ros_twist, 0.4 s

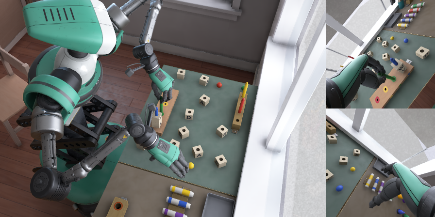R 562 -267 175, 0 0 -100, 100 0 0, 96, tips 15 -12 123, 21 106 124, 4 106 125, -13 107 122, -28 104 102. L 436 40 125, 0 1 -100, -94 35 1, 4, tips 16 -35 124, 24 -54 125, 6 -54 124, -10 -40 61, -21 -40 55. Base. Camera 708 -805 1157, -19 60 -78, 95 31 1

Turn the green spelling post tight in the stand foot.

right_twist: {linear: {x: 0.000, y: 0.000, z: 0.000}, angular: {x: 0.00, y: 0.00, z: 0.00}}
right_gripper: {position: 0.096}
right_thumb: {thumb_x: 0.000, thumb_y: 0.000, thumb_z: 0.000}
right_index: {index_x: 0.000, index_y: 0.000, index_z: 0.000}
right_middle: {middle_x: 0.000, middle_y: 0.000, middle_z: 0.000}
right_ring: {ring_x: 0.000, ring_y: 0.000, ring_z: 0.000}
right_little: {little_x: 0.000, little_y: 0.000, little_z: 0.000}
left_twist: {linear: {x: -0.001, y: -0.001, z: 0.001}, angular: {x: -0.01, y: 0.00, z: -1.70}}
left_gripper: {position: 0.000}
left_thumb: {thumb_x: 0.000, thumb_y: 0.000, thumb_z: 0.000}
left_index: {index_x: 0.000, index_y: 0.000, index_z: 0.000}
left_middle: {middle_x: 0.000, middle_y: 0.000, middle_z: 0.000}
left_ring: {ring_x: 0.000, ring_y: -0.001, ring_z: -0.008}
left_little: {little_x: -0.002, little_y: 0.000, little_z: -0.006}
cmd_vel: {linear: {x: 0.000, y: 0.000}, angular: {z: 0.000}}
